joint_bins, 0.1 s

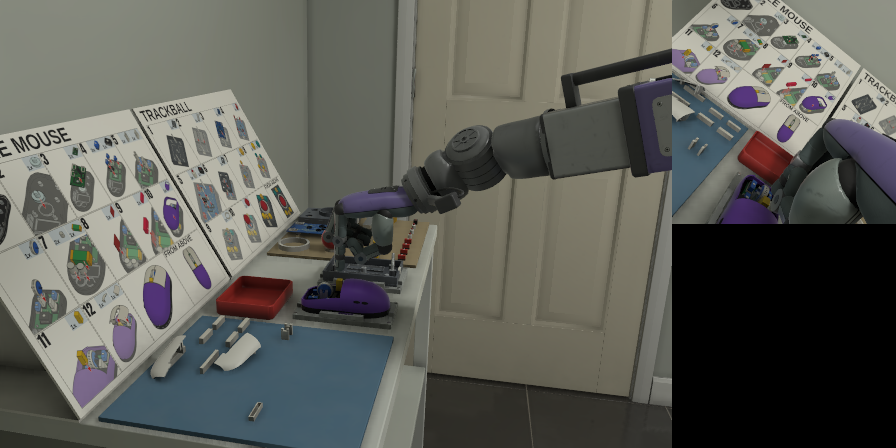R joints 6 74 68 49 -29 -56, 729 26 71, 29 16 -94, 90 27 33, 0, tips 22 45 80, 18 50 119, 6 36 87, -9 32 78, -19 32 71. Torso joints 698. Base. Camera 338 726 371, 48 -83 -29, -87 -50 1

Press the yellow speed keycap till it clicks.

128 127 128 129 129 126 0 128 128 128 128 128 128 128 128 128 128 128 128 128 128 128 128 128 128 128
